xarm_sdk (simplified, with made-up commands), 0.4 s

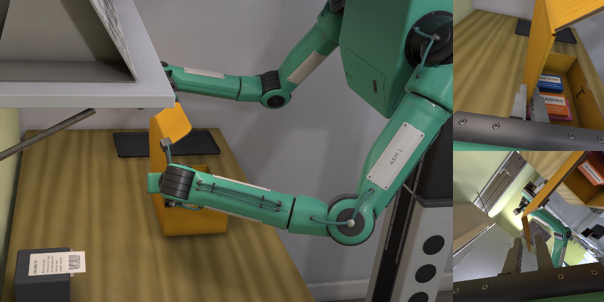R 591 -245 261, 5 100 -7, -62 -3 -79, 20. L 614 -22 141, 0 -88 -47, -100 0 -1, 7. Base. Camera 822 1290 862, -24 -87 -42, -97 22 9
right.set_servo_cartesian([590.7, -244.9, 261.0, -95.4, 37.8, -5.9])
right.set_gripper_position(158)
left.set_servo_cartesian([614.2, -22.3, 141.5, -179.4, -62.0, -90.6])
left.set_gripper_position(55)
base.move(0.0, 0.0, 0.0)

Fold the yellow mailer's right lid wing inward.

right.set_servo_cartesian([604.2, -291.7, 250.9, -122.5, 49.2, -32.3])
left.set_servo_cartesian([614.3, -22.8, 141.5, -179.4, -62.1, -90.5])
